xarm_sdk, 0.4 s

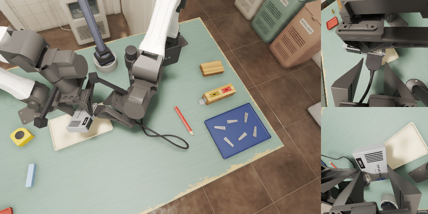R 235 -183 143, 26 15 -95, -57 -77 -28, 65. L 253 -117 140, -17 -61 -77, -68 64 -35, 57. Camera 537 -127 742, -29 27 -92, 55 83 8
right.set_servo_cartesian([235.4, -182.8, 143.5, -163.4, -6.6, -38.7])
right.set_gripper_position(733)
left.set_servo_cartesian([253.2, -117.1, 140.1, -155.6, -31.9, -146.5])
left.set_gripper_position(646)

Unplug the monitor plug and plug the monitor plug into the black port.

right.set_servo_cartesian([235.6, -182.7, 143.5, -163.4, -6.6, -38.7])
right.set_gripper_position(619)
left.set_servo_cartesian([252.2, -121.8, 134.2, -155.3, -31.8, -146.6])
